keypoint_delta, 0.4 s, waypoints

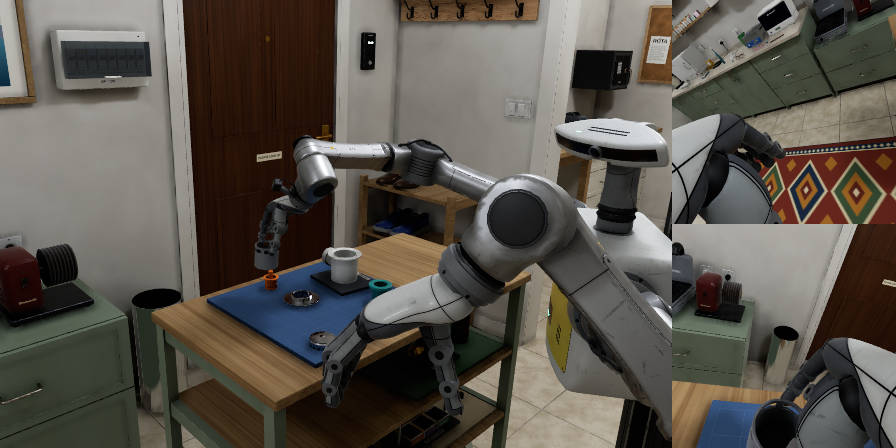R -162 482 1338, -33 93 -14, -41 -1 91, 34, tips 13 16 134, 17 83 135, 7 48 68, -11 45 61. L 69 355 533, 0 100 0, 98 0 -20, 104, tips 9 10 133, 25 -112 135, 7 -113 135, -11 -113 131. Camera 1511, 1 30 95, 100 -2 0

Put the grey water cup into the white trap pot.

R581495558492500514507500488t501514498i501486498m500500500r500501500 L500500501500500499500499499
